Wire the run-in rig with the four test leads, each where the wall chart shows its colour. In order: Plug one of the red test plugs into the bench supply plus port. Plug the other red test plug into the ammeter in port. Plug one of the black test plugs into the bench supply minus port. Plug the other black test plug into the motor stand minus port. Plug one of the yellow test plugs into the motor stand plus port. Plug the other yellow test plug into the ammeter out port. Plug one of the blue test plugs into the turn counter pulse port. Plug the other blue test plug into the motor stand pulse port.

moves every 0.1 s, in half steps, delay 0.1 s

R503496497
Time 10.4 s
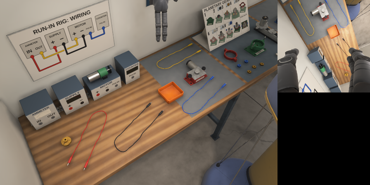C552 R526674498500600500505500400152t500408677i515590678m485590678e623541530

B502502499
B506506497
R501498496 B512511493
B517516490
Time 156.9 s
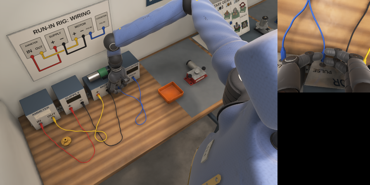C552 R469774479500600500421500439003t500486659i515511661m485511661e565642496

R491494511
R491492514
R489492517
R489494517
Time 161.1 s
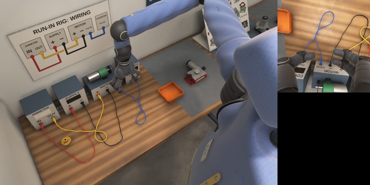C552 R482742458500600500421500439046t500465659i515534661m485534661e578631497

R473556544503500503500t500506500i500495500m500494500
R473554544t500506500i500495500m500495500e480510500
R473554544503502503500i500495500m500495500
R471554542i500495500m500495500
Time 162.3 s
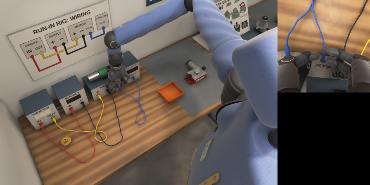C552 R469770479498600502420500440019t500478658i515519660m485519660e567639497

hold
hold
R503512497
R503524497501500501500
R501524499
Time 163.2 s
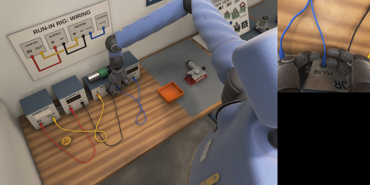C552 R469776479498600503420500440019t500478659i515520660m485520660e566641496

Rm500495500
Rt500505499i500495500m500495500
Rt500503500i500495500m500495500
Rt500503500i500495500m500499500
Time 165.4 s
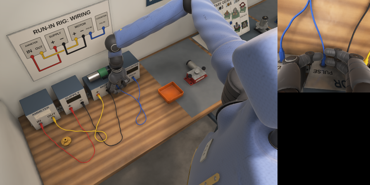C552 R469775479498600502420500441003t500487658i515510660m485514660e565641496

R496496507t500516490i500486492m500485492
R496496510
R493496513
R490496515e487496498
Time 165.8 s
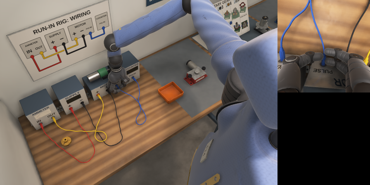C552 R468775480499600501419500441002t500488657i515510660m485514660e565641496

R489496517
hold
R501496499
hold
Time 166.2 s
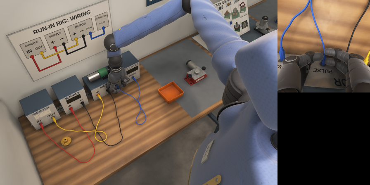C552 R468775480499600501419500441002t500488658i515511660m485514660e564640496

hold
hold
hold
hold
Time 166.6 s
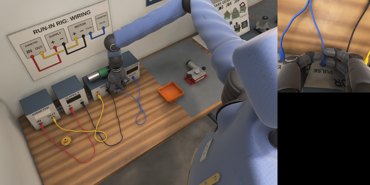C552 R468775479499600501419500441002t500488657i515510660m485514660e564640496

R501496499
R504496496
hold
hold
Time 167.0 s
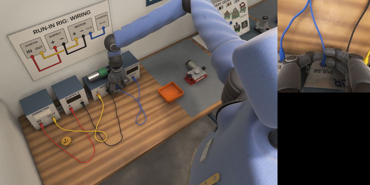C552 R468775479499600501419500441002t500488657i515510660m485514660e565640496

Rt500514492i500488493m500486493
Rt500505496i500496496m500494496
Rt500495500i500506499m500503499
R503496497t500491501i500509500m500506500
Rt500491502i500509500m500506500
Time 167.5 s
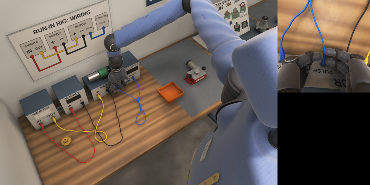C552 R469775479499600501419500441007t500485657i515513659m485516660e565640496

Rt500494501
Rt500498500i500502500
Rm500500501
Rt500501500m500499500
hold
R501494496
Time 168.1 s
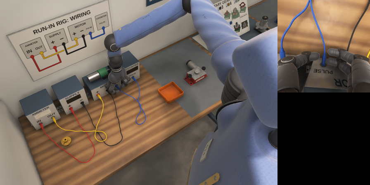C552 R469775479499600501419500441020t500478658i515520660m485520660e565640496

R503492494
R506480492
R509460486
R517438472t500496500i500503500m500504500
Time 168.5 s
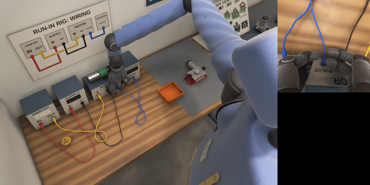C552 R470772478499600501419500441019t500479659i515520660m485520660e566640496

R530420454
R540412438t500492500i500508500m500508500
R546410427
R549414424t500494500i500506500m500506500
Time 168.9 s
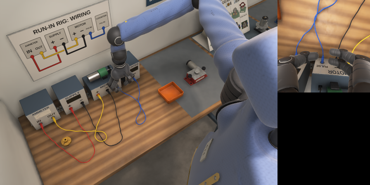C552 R476755468498600502419500441031t500472659i515526660m485526660e574636497

R544420428t500493501i500507500m500507500
R537434438e517478500
R527450454t500495501i500505501m500505501
R517470472
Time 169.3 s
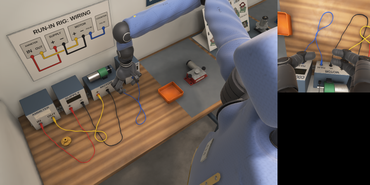C552 R485739454498600502419500441045t500465659i515533660m485533660e580632498

R510488487i500502501m500502501
Ri500501501
Re501490499
hold
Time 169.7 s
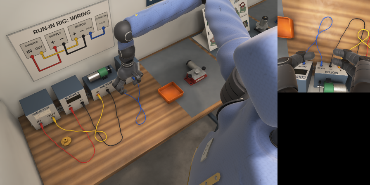C552 R486738452499600501419500441050t500463660i515535661m485535661e581630498

hold
hold
hold
R500496497
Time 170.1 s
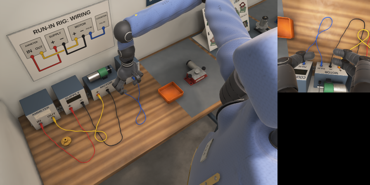C552 R486737452499600501419500441050t500463660i515535662m485535661e580629497

hold
hold
hold
hold
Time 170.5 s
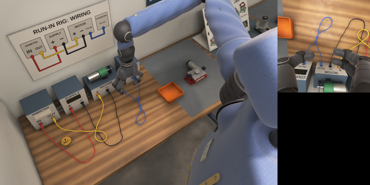C552 R486737452499600501419500441050t500463660i515535662m485535661e580629497

hold
hold
hold
hold
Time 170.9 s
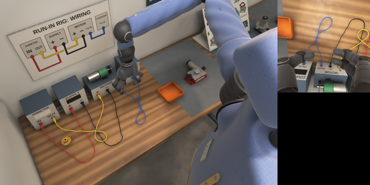C552 R486737452499600501419500441050t500463660i515535662m485535661e580629497

done
